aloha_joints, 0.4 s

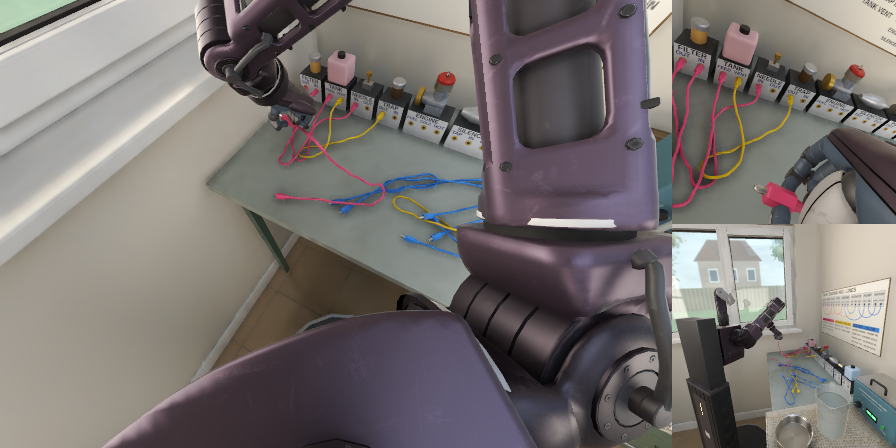R joints 128 13 -131 103 -81 76 -27, 507 -66 189, 14 19 -97, 30 -94 -14, 2, tips 14 29 89, 16 49 91, 6 38 53, -9 36 47, -18 35 42. Torso joints 636. Base. Head -19 62. Camera 112 -23 517, 44 -15 -88, -33 -94 0
[2.233, 0.222, -2.287, 1.789, -1.414, 1.322, -0.476, 0.02, 0.014, 0.029, 0.089, 0.016, 0.049, 0.091, 0.006, 0.038, 0.053, -0.009, 0.036, 0.047, -0.018, 0.035, 0.042, 0.636, 0.000, 0.000, 0.000, -0.339, 1.083]

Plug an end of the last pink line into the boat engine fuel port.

[2.322, 0.424, -2.427, 1.664, -1.210, 1.361, -0.495, 0.00, 0.018, 0.045, 0.080, 0.019, 0.034, 0.081, 0.006, 0.038, 0.052, -0.009, 0.037, 0.046, -0.018, 0.035, 0.042, 0.635, 0.000, 0.000, 0.000, -0.337, 1.083]
